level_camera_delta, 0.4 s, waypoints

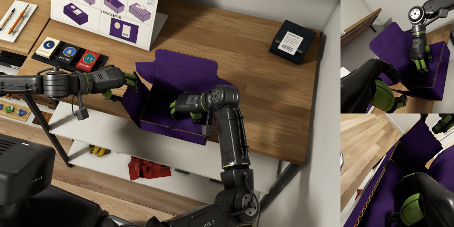R 60 1050 577, 2 99 10, -94 -1 35, 44, tips 16 18 124, 24 76 125, 6 77 125, -10 40 66, -22 40 59. L -126 922 589, 34 93 17, -82 38 -42, 36, tips 16 -22 124, 23 -73 126, 6 -74 126, -10 -40 66, -21 -39 59. Base. Camera 1068, 1 87 49, 100 -1 0

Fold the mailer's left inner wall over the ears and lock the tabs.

R502514497499499499496t499501501i500494500m500500500r500500500l500500500 L485480510495521511505t499504501i500498500m500498500r500500500l500500501 B500500500
